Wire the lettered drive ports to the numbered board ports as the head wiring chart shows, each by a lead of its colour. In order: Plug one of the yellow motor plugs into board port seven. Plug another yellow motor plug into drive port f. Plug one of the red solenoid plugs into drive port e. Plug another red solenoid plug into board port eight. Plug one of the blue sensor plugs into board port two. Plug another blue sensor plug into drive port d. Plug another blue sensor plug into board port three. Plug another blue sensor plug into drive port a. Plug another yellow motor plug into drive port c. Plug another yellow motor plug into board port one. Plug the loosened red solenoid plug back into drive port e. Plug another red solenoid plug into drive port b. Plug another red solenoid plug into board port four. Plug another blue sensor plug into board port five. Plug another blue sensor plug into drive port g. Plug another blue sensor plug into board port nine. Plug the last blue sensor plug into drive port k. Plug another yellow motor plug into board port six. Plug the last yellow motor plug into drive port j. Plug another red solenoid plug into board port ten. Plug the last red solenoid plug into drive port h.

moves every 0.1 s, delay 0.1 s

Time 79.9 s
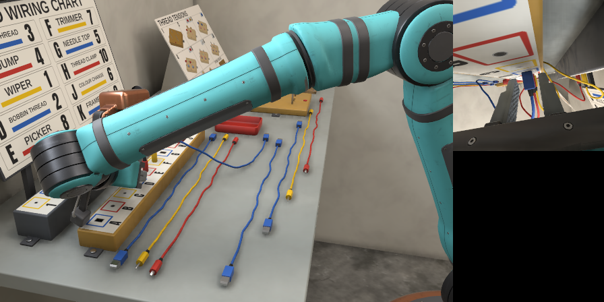C523 R457599448523550583404501527028

R501498500498488501500
R501498500497479501500
R501497501496472501500
R501497501495465500500
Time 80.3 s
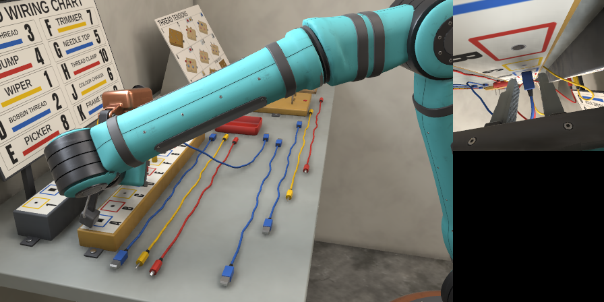C523 R456599448507553585400501508028

R500498501495461500500
R500498500494458500500
R500499500494457499500
R500499500494457498500
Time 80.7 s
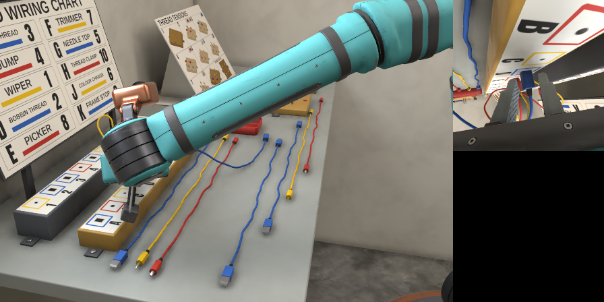C523 R456599448470558576407501462028

R500499500495457498500
R500499500495457497500
R501499500495458496500
R501499500495461496500
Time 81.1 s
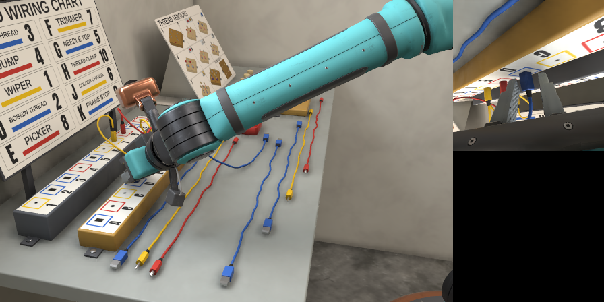C523 R456600448442564550436502423028

R501499500496465497500
R500498501497471498500
R500498501498477499472
R500497501499485500500
